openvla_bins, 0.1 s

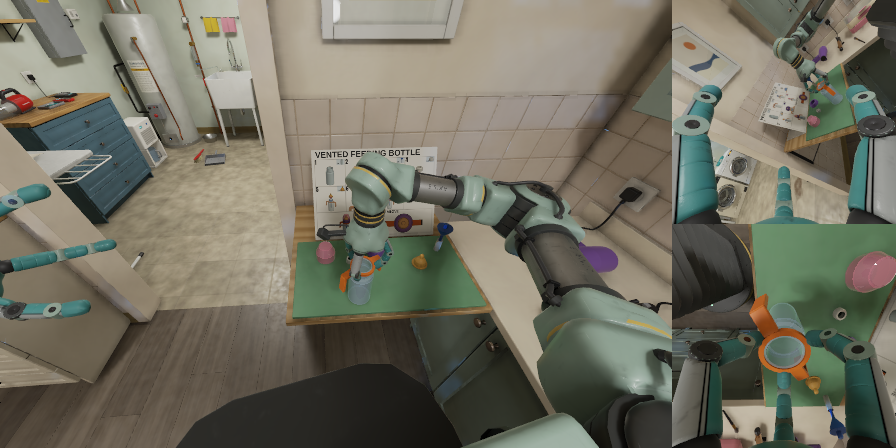R 64 98 566, 0 73 68, 41 -62 66, 54, tips 0 -34 146, 31 18 146, -30 18 146. L -349 34 318, 88 -26 40, 41 83 -38, 142, tips 0 82 147, 71 -41 147, -71 -41 147. Base. Camera 593, 0 -75 -66

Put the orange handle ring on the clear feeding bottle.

128 129 129 129 128 128 69 128 128 128 128 128 128 128 128 128 128 128 128 128 128 128 255 128 128 128 128 128 128 128 128 128 128 128 128
